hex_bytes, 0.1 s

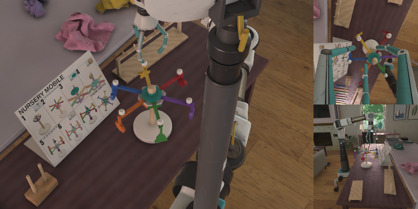R -43 1220 1186, 0 100 0, 61 0 -80, 75, tips 0 -44 199, 38 22 199, -38 22 200. Base. Camera 1574, -1 79 61, 100 1 0

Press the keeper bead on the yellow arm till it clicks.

done
